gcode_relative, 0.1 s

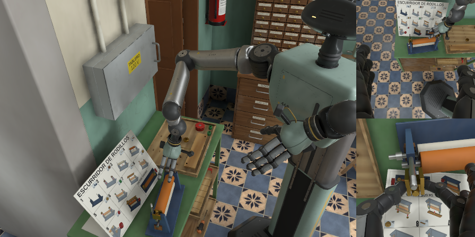R 478 -341 179, 19 -8 -98, 70 71 7, 22, tips 0 -21 144, 23 79 145, 0 18 146, -23 79 145. L 417 90 620, 40 -62 -68, -85 -53 -2, 126, tips 0 76 145, 23 -74 147, 0 -74 147, -23 -74 147. Base. Camera 890 467 1195, -39 -67 -63, -85 53 -3

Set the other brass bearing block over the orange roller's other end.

T1 G91 G1 X-0.6 Y-0.4 Z0.1 A-0.1 B0.2 C0.0 S7.5
T2 G91 G1 X-0.8 Y-0.3 Z0.3
